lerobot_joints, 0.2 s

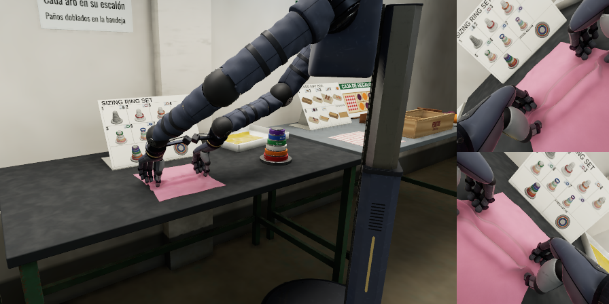R joints 33 -2 -72 61 -7 -81 98, 507 13 15, 0 -3 -100, 87 -50 1, 29, tips 15 28 123, 21 72 126, 4 74 125, -12 73 122, -27 75 109. L joints 49 24 -81 46 95 -25 -42, 620 162 14, 3 0 -100, -70 71 -2, 28, tips 15 -28 123, 21 -70 125, 4 -72 125, -13 -72 122, -27 -74 109. Torso joints 870. Base. Camera 16 1132 453, 31 -91 -28, -94 -33 1
{"right_j1.pos": 33.1, "right_j2.pos": -1.9, "right_j3.pos": -71.9, "right_j4.pos": 60.8, "right_j5.pos": -6.6, "right_j6.pos": -80.8, "right_j7.pos": 97.7, "right_grip.pos": 31, "right_thumb_x.pos": 15.2, "right_thumb_y.pos": 28.2, "right_thumb_z.pos": 123.4, "right_index_x.pos": 20.6, "right_index_y.pos": 71.6, "right_index_z.pos": 125.5, "right_middle_x.pos": 4.1, "right_middle_y.pos": 73.6, "right_middle_z.pos": 125.2, "right_ring_x.pos": -12.5, "right_ring_y.pos": 72.7, "right_ring_z.pos": 121.6, "right_little_x.pos": -27.4, "right_little_y.pos": 74.7, "right_little_z.pos": 109.1, "left_j1.pos": 49.4, "left_j2.pos": 24.2, "left_j3.pos": -80.7, "left_j4.pos": 46.2, "left_j5.pos": 94.8, "left_j6.pos": -25.1, "left_j7.pos": -42.2, "left_grip.pos": 29, "left_thumb_x.pos": 15.3, "left_thumb_y.pos": -28.5, "left_thumb_z.pos": 123.0, "left_index_x.pos": 20.7, "left_index_y.pos": -69.8, "left_index_z.pos": 124.5, "left_middle_x.pos": 4.0, "left_middle_y.pos": -72.3, "left_middle_z.pos": 124.7, "left_ring_x.pos": -12.7, "left_ring_y.pos": -72.2, "left_ring_z.pos": 121.9, "left_little_x.pos": -27.4, "left_little_y.pos": -74.4, "left_little_z.pos": 109.4, "t1.pos": 870.1, "forward.pos": 0.0, "left.pos": 0.0, "turn_left.pos": 0.0}

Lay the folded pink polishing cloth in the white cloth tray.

{"right_j1.pos": 33.1, "right_j2.pos": -2.2, "right_j3.pos": -72.0, "right_j4.pos": 59.9, "right_j5.pos": -6.3, "right_j6.pos": -80.4, "right_j7.pos": 97.6, "right_grip.pos": 46, "right_thumb_x.pos": 15.2, "right_thumb_y.pos": 15.2, "right_thumb_z.pos": 124.4, "right_index_x.pos": 21.6, "right_index_y.pos": 75.6, "right_index_z.pos": 125.5, "right_middle_x.pos": 4.1, "right_middle_y.pos": 74.6, "right_middle_z.pos": 125.4, "right_ring_x.pos": -12.4, "right_ring_y.pos": 75.5, "right_ring_z.pos": 121.6, "right_little_x.pos": -27.4, "right_little_y.pos": 77.4, "right_little_z.pos": 109.0, "left_j1.pos": 49.1, "left_j2.pos": 23.7, "left_j3.pos": -80.4, "left_j4.pos": 45.1, "left_j5.pos": 95.4, "left_j6.pos": -25.4, "left_j7.pos": -43.4, "left_grip.pos": 47, "left_thumb_x.pos": 15.3, "left_thumb_y.pos": -14.4, "left_thumb_z.pos": 125.0, "left_index_x.pos": 20.6, "left_index_y.pos": -76.8, "left_index_z.pos": 125.5, "left_middle_x.pos": 4.0, "left_middle_y.pos": -76.0, "left_middle_z.pos": 125.0, "left_ring_x.pos": -12.6, "left_ring_y.pos": -74.8, "left_ring_z.pos": 121.9, "left_little_x.pos": -27.4, "left_little_y.pos": -77.7, "left_little_z.pos": 109.3, "t1.pos": 869.5, "forward.pos": 0.0, "left.pos": 0.0, "turn_left.pos": 0.0}
